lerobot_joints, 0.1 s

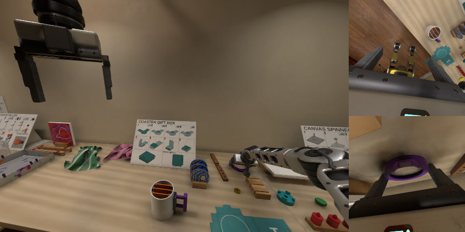R joints 85 66 -119 48 94 -27 -153, 525 -684 16, 51 -37 -78, 59 80 1, 97. L joints 141 -2 -117 38 143 -115 40, 445 41 474, 0 0 -100, 0 -100 0, 110. Torso joints 366. Base. Camera 124 -40 490, 88 -42 -24, -43 -90 0
{"right_j1.pos": 84.5, "right_j2.pos": 66.1, "right_j3.pos": -118.8, "right_j4.pos": 47.7, "right_j5.pos": 94.4, "right_j6.pos": -26.9, "right_j7.pos": -153.0, "right_grip.pos": 88, "left_j1.pos": 141.4, "left_j2.pos": -2.0, "left_j3.pos": -116.8, "left_j4.pos": 38.2, "left_j5.pos": 143.0, "left_j6.pos": -115.1, "left_j7.pos": 39.7, "left_grip.pos": 100, "t1.pos": 366.0, "forward.pos": 0.0, "left.pos": 0.0, "turn_left.pos": 0.0}

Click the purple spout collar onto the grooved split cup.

{"right_j1.pos": 87.7, "right_j2.pos": 67.7, "right_j3.pos": -118.9, "right_j4.pos": 50.1, "right_j5.pos": 91.8, "right_j6.pos": -29.2, "right_j7.pos": -151.9, "right_grip.pos": 75, "left_j1.pos": 141.5, "left_j2.pos": -1.8, "left_j3.pos": -116.8, "left_j4.pos": 38.6, "left_j5.pos": 143.1, "left_j6.pos": -115.0, "left_j7.pos": 39.9, "left_grip.pos": 100, "t1.pos": 366.1, "forward.pos": 0.0, "left.pos": 0.0, "turn_left.pos": 0.0}
